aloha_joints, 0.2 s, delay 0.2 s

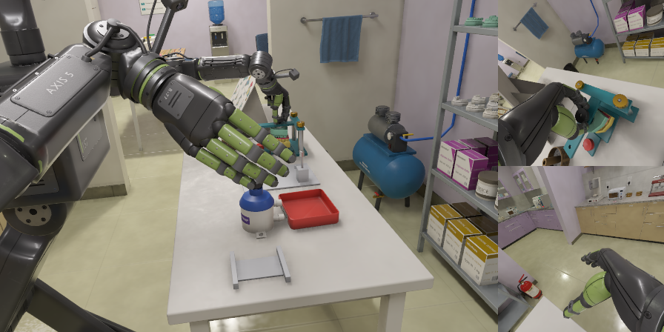R joints 93 80 -62 142 55 -106 141, 418 -344 328, 73 18 -66, 24 -97 0, 96, tips 15 -12 123, 21 106 124, 4 106 125, -13 107 122, -28 104 102. L joints 80 52 -77 79 46 -87 80, 593 427 119, -1 1 -100, -58 -82 0, 24, tips 9 -24 124, 29 -60 125, 13 -68 126, -10 -41 62, -22 -40 56. Torso joints 435. Base. Camera 355 -784 497, 9 91 -41, 99 -13 -6
[1.396, 0.910, -1.350, 1.372, 0.810, -1.526, 1.394, 0.25, 0.009, -0.024, 0.124, 0.029, -0.060, 0.125, 0.013, -0.068, 0.126, -0.010, -0.041, 0.062, -0.022, -0.040, 0.056, 1.621, 1.389, -1.074, 2.483, 0.952, -1.847, 2.455, 1.00, 0.015, -0.012, 0.123, 0.021, 0.106, 0.124, 0.004, 0.106, 0.125, -0.013, 0.107, 0.122, -0.028, 0.104, 0.102, 0.435, 0.000, 0.000, 0.000]

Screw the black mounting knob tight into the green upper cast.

[1.396, 0.911, -1.350, 1.373, 0.811, -1.525, 1.393, 0.34, 0.018, -0.021, 0.124, 0.024, -0.069, 0.125, 0.003, -0.068, 0.125, -0.010, -0.041, 0.061, -0.021, -0.040, 0.055, 1.621, 1.389, -1.074, 2.483, 0.952, -1.847, 2.455, 1.00, 0.015, -0.012, 0.123, 0.021, 0.106, 0.124, 0.004, 0.106, 0.125, -0.013, 0.107, 0.122, -0.028, 0.104, 0.102, 0.435, 0.000, 0.000, 0.000]
